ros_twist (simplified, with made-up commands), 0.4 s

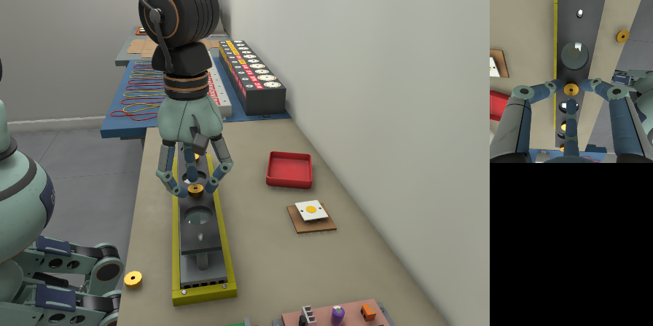R 280 -326 110, 0 -1 -100, -75 67 0, 33, tips 0 -25 147, 21 12 146, -21 12 146. Base. Camera 142 -744 414, 41 75 -52, 88 -47 1

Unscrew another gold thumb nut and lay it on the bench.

twist: {linear: {x: 0.000, y: 0.000, z: -0.016}, angular: {x: 0.00, y: 0.00, z: 0.00}}
gripper: {position: 0.024}
thumb: {thumb_x: 0.000, thumb_y: 0.013, thumb_z: 0.000}
index: {index_x: -0.011, index_y: -0.006, index_z: 0.000}
middle: {middle_x: 0.011, middle_y: -0.006, middle_z: 0.000}
cmd_vel: {linear: {x: 0.000, y: 0.000}, angular: {z: 0.000}}
